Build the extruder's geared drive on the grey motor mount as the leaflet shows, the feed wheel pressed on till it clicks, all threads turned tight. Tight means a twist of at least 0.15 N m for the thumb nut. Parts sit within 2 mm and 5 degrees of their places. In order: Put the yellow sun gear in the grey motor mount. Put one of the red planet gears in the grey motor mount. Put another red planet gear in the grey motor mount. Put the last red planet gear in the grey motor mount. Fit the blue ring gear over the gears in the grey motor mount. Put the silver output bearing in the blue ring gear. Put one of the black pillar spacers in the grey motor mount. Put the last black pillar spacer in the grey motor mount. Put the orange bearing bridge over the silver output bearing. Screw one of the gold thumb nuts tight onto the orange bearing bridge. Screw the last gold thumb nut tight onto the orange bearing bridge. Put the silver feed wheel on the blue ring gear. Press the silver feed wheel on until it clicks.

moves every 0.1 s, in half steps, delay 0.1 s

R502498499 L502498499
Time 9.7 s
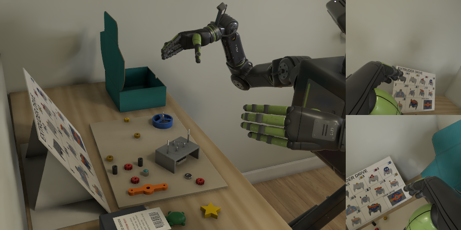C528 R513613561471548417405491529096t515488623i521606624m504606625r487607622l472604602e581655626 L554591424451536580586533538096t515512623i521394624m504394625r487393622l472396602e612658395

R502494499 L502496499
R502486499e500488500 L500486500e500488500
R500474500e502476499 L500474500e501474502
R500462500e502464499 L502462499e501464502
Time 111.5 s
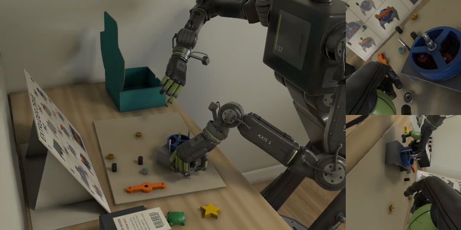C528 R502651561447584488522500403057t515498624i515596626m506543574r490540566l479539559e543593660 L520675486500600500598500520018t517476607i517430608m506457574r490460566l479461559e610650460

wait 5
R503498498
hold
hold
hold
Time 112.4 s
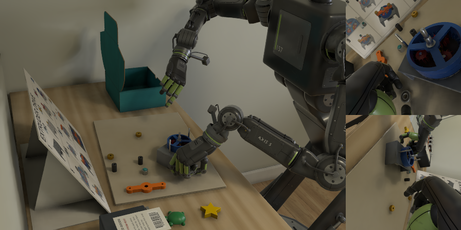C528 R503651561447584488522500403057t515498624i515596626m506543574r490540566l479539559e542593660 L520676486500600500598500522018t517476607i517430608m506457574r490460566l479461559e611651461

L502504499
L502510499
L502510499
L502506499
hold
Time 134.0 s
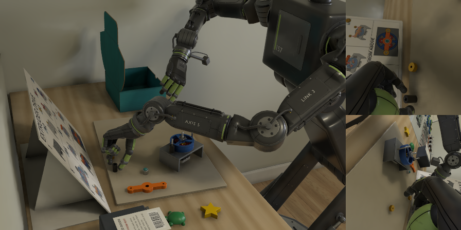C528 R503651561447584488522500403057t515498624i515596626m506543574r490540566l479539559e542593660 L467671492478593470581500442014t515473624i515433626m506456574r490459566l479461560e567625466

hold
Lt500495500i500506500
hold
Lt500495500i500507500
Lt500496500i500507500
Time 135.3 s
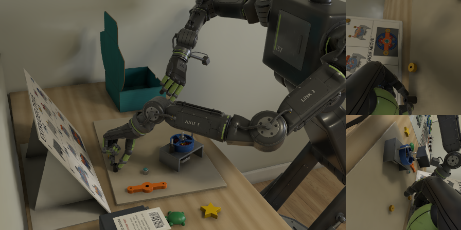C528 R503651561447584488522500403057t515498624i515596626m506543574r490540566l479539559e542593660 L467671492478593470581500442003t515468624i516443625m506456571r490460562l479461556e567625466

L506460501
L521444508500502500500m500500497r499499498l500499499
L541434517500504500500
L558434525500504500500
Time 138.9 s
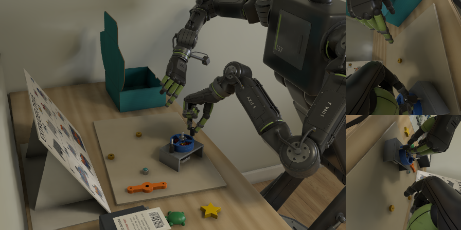C528 R503651561447584488522500403057t515498624i515596626m506543574r490540566l479539559e542593660 L523654518476592470573497432003t516467624i516442626m506456566r490459559l478460553e586636454

L502514499
L502508499
hold
hold
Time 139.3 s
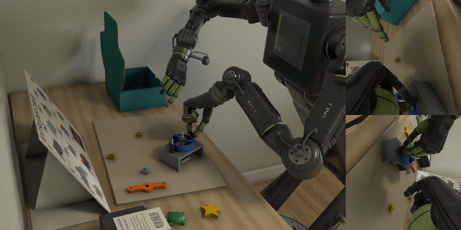C528 R503651561447584488522500403057t515498624i515596626m506543574r490540566l479539559e542593660 L523657519476592470573497432003t516467624i516442626m506456566r490459559l478460553e588637454

hold
Lt500497499i500503499
Lt499500500i500501500
Lt500502500i500498500
Lt500504500i500496500
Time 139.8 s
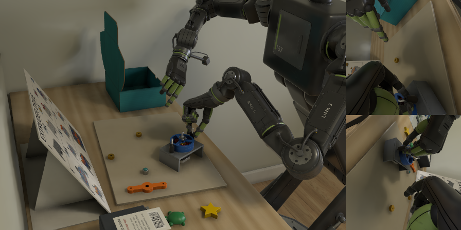C528 R503651561447584488522500403057t515498624i515596626m506543574r490540566l479539559e542593660 L523657519476592470573497432005t515469624i516442626m506456566r490459559l478460553e588637454

hold
Li499494500m500500501r500500501l500500501
Lt500499500i499496500m500501503r500501503l501501502
Lm500501505r500502503l501502503
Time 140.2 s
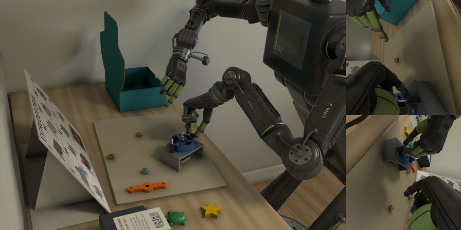C528 R503651561447584488522500403057t515498624i515596626m506543574r490540566l479539559e542593660 L523657519476592470573497432010t515472624i516437626m506456567r490459559l478460554e588637454

Li500500499m500500505r500502503l501501503
Lm500500504r500500502l501501502
Lr500500502l500500502
Lm500500502r500500502
Lr500500502l500500502
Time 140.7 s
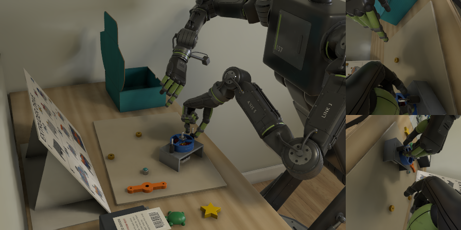C528 R503651561447584488522500403057t515498624i515596626m506543574r490540566l479539559e542593660 L523657519476592470573497432009t516470624i516436625m506457573r490461564l479461558e588637454

L502484499t499513500i499487500
L502456499r500499501
L493440485499504503500t500511500r500499501
L478440462498514504500
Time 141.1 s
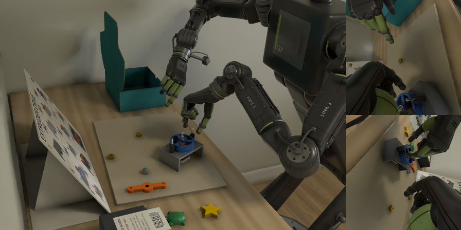C528 R503651561447584488522500403057t515498624i515596626m506543574r490540566l479539559e542593660 L523651518475592470573497431025t515481624i515425625m506457574r490460566l478462559e586636454

L462460436498522504500
L450488418498524504500
L445510409499524506500
L445522409500526507500
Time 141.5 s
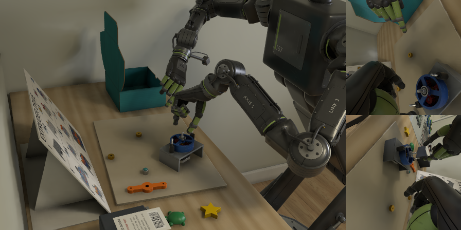C528 R503651561447584488522500403057t515498624i515596626m506543574r490540566l479539559e542593660 L512646502467590473559498419029t515484624i515423625m506457574r490460566l478461559e589626442

L446530411500526507500
L448538414497526507500
L449544419498526508500
L454552423498526508500
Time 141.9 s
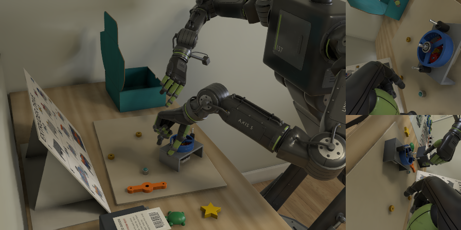C528 R503651561447584488522500403057t515498624i515596626m506543574r490540566l479539559e542593660 L499654483458588480542499409029t515484624i515423625m506457574r490460566l478461559e593622436

L461554435498524508500
L471556450499520506500
L482552469499514506500
L494544487498510504500
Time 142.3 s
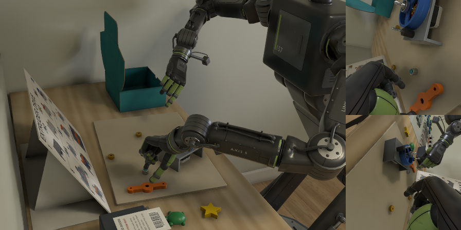C528 R503651561447584488522500403057t515498624i515596626m506543574r490540566l479539559e542593660 L492667472451586486529500404029t515484624i515423625m506457574r490460566l478461559e592623437

L501528497
L503510501
hold
hold
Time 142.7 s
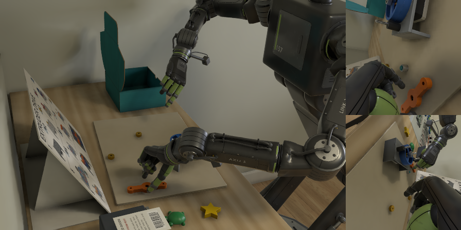C528 R503651561447584488522500403057t515498624i515596626m506543574r490540566l479539559e542593660 L492671472450586486526500404029t515484624i515423625m506457574r490460566l478461559e592624438

hold
hold
hold
L501498502
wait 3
L504504500
